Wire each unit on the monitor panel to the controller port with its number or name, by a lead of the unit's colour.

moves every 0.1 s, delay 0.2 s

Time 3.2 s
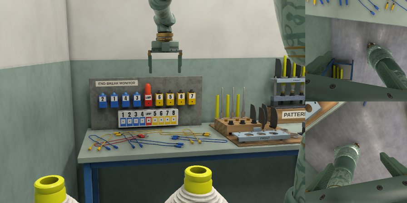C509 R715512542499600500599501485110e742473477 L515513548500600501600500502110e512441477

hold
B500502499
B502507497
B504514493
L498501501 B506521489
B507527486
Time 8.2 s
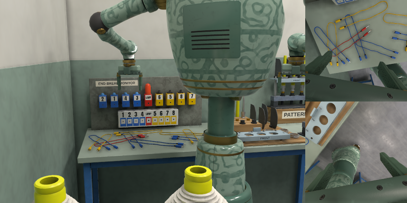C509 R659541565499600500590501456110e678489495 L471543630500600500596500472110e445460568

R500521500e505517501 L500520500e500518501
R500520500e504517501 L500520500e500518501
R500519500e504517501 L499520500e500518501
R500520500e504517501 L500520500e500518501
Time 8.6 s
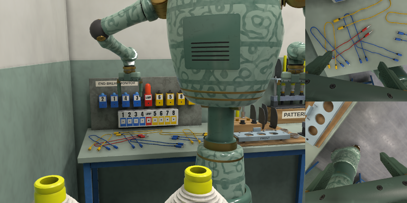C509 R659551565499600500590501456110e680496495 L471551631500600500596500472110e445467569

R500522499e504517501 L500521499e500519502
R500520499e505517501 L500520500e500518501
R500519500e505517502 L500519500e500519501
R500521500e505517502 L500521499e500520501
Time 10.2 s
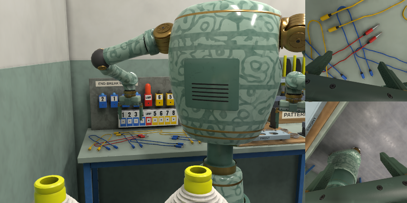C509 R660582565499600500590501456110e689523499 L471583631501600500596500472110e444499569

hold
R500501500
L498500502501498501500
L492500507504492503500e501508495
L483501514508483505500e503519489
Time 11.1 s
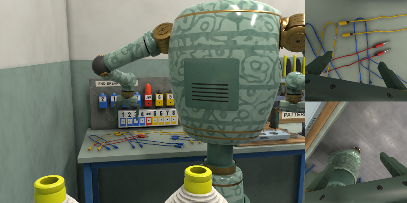C509 R659582565499600500590501456110e689522499 L462583637490599512600510502110e446506565

L480504518519458507500e529546494
L487504514518460505500e532542497
L494503511516465503500e531535501
L498502508513473503500e527526502
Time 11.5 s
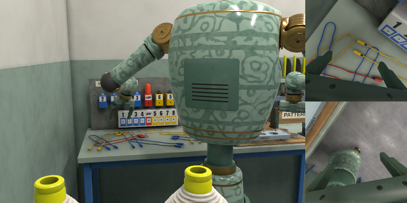C509 R659582565499600500590501456110e689522499 L453585646469592524578510561110e455525561

L500501504509482502500e519517502
L501500501504491501500e510508501
hold
hold
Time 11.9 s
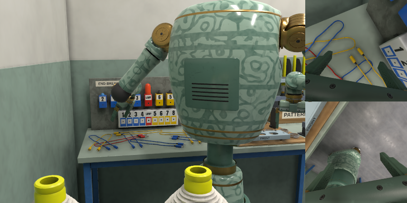C509 R660582565499600500590501456110e689522499 L452586649458587525551500586110e466536562

hold
L500503500500492500460
L500507499501483500460
L501511498501473501460
L501513498500464501460
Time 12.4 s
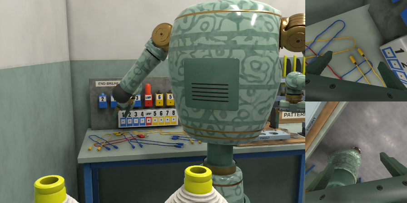C509 R660582565499600500590501456110e689522499 L452586649457587524549500587110e468537564

L502516498500460500463
L502518497500462500500
L502520497500473501500e519497526
L501519498500486501500
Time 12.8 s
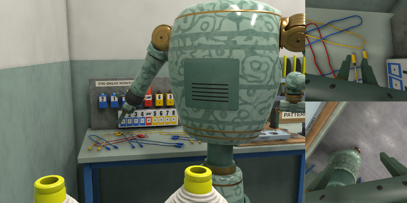C509 R660582565499600500590501456110e689522499 L452592648450587500500500600024e483543575

L499511499
L500503500500499500500
hold
hold
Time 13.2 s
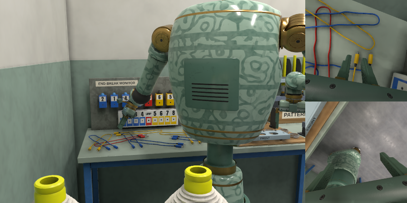C509 R659582565499600500590501456110e689522499 L452599647451586487473500596024e488542583

L498505501501499499500
L497510501
L496513501
L497514501
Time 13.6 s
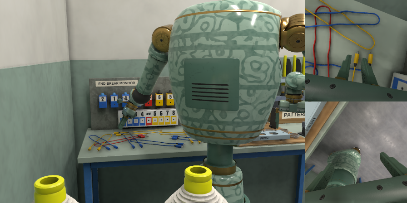C509 R660582565499600500590501456110e689522499 L452600648452587487472500596024e488541584

L498514502
L499514501
L499511500
L500506500
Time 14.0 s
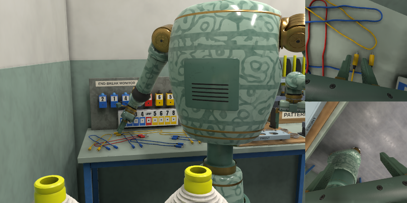C509 R660582565499600500590501456110e689522499 L451605648452587486472500596024e488540586

L500502500
hold
L500500500500499500500
L500500500500499500476
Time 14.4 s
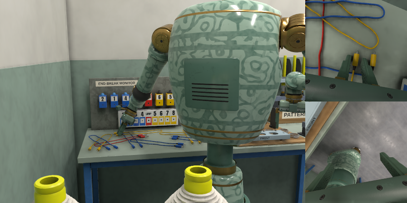C509 R660582565499600500590501456110e689522499 L451610648452587487472499596024e488539588

hold
hold
hold
hold
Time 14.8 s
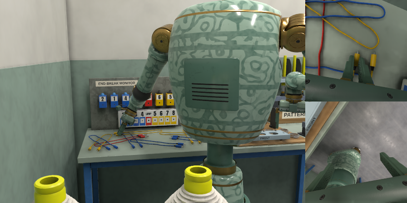C509 R660582565499600500590501456110e689522499 L451610648452587486471500596011e488539588

hold
L504490496
L509480492500501500500
L520473491500506500500
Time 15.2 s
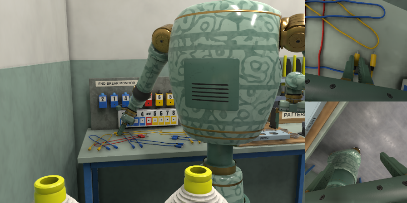C509 R660582565499600500590501456110e689522499 L451609648452587486471500596011e488539588

L533470494499512500500e508516475
L542472499499520500500e509514477
L546477504499526500500e508511481
L549482508500530500500e504507485
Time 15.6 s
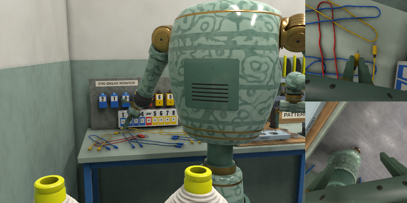C509 R660582565499600500590501456110e689522499 L461598646451587493484499599011e490545578

L551485511500532500500e499503489
L552488513499534499500e495500494
L552491514499535499500e492498499
L553493516500536499500e490495504
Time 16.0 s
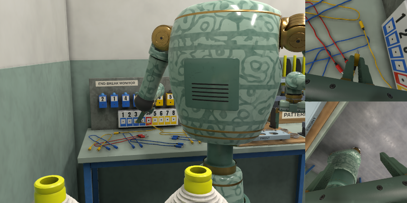C509 R660582565499600500590501456110e689522499 L479591649451586512523499597011e492548571

L553494517500536499500e490493509
L553496519500536499500e492491514
L553499519500536500500e495490518
L553501521500534499500e499490521
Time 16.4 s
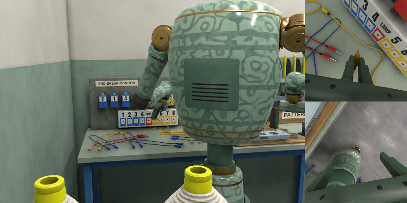C509 R660582565499600500590501456110e689522499 L504587657466587536573500569011e488547573

L552505523500532499500
L548510526500527499500
L543514528500520499500
L528515523501511499500
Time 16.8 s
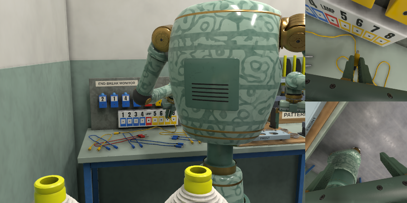C509 R660582565499600500590501456110e689522499 L526588667486587548596500527011e489543581

L513512516
L504507508
L500502503500501500500
hold
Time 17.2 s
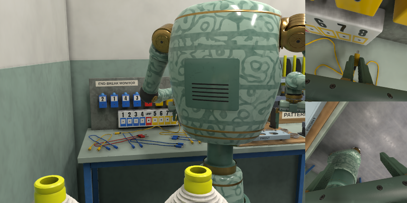C509 R660582565499600500590501456110e689522499 L536594675493587550599499514011e496541589

hold
hold
hold
hold
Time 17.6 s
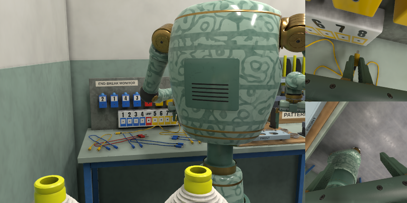C509 R660582565499600500590501456110e689522499 L536595676494587550599500513011e497541590

L498502510500499500500
L496505518500498500500
L496504516
L498501509
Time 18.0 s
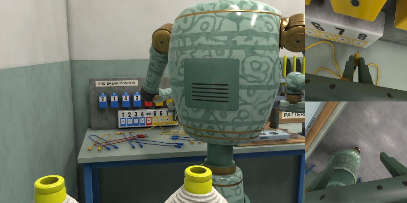C509 R660582565499600500590501456110e689522499 L535595679493587549599500514011e498541591

L499499506
L499500505
L499500508
L498500511
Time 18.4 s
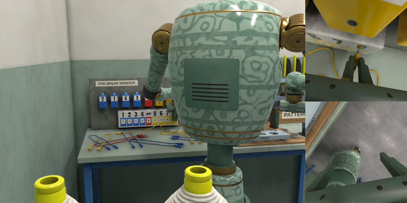C509 R660582565499600500590501456110e689522499 L535596682493587549599500515011e500539594

L498500512
L498500514
L498500512
hold
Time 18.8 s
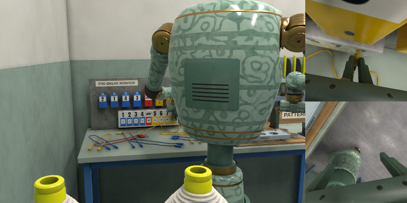C509 R660582564499600500590501456110e689522499 L534596684493587548599500515011e502538596

hold
L499500505
L499499500
L500499499
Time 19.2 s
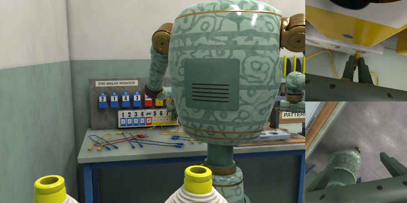C509 R660582564499600500590501456110e689522499 L534596684493588548599500515011e502538596

L500499499502500500510
hold
hold
hold
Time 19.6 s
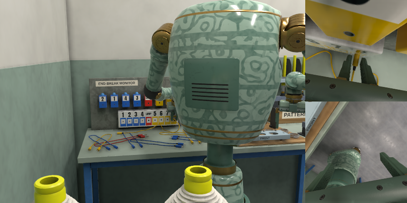C509 R660582565499600500590501456110e689522499 L535596684493587550599500515021e501538595

L499499498
L498491491
L495481483500499500500
L482475473499493500500e474504483
L467473466499484499500
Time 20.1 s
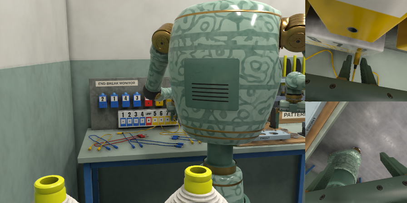C509 R660582565499600500590501456110e689522499 L534595683493586550599500515021e500539594

L454479466500474498500
L445486470500465498500
L442493474499460497500
L442499477499458497500
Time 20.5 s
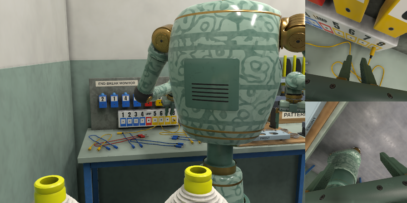C509 R660582565499600500590501456110e689522499 L522584669484587547593498536021e489542584

L441503480500457498500e506508487
L441506482501457498500
L441508484501457498500
L442512486501457498500
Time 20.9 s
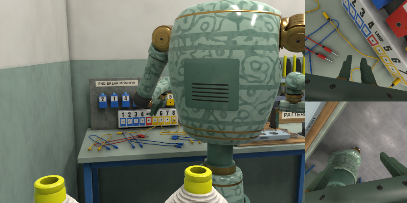C509 R660582565499600500590501456110e689522499 L501583660467588534563494577021e489546576

L442516489502458498500e502496510
L442520492502460498500e495491516
L445526498502467499500e489485522
L453531504502476500500
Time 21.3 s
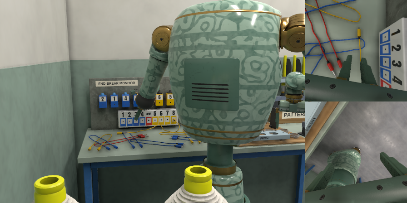C509 R660582565499600500590501456110e689522499 L473588653456590507497491600021e492546577

L468527509501487500500
L484520510
L494511506
L498504502
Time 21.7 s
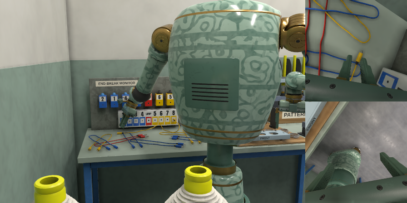C509 R659582565499600500590501456110e689522499 L453600654458590493462490592021e488539587

hold
hold
L500501500500505500500
L499502501499510501500
